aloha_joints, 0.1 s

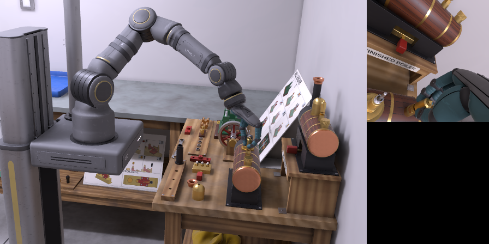R joints -58 44 -72 108 47 29 1, 541 -34 167, -1 2 -100, 84 -54 -2, 5, tips 12 29 104, 21 47 105, 5 46 105. Torso joints 584. Base. Camera 505 -1173 636, -13 93 -34, 99 15 4
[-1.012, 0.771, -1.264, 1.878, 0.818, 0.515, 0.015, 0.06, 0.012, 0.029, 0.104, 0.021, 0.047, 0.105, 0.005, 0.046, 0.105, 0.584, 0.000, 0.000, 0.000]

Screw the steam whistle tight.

[-1.046, 1.191, -1.475, 1.633, 0.741, 0.972, 0.812, 0.00, 0.014, 0.045, 0.098, 0.018, 0.038, 0.101, 0.005, 0.038, 0.101, 0.584, 0.000, 0.000, 0.000]
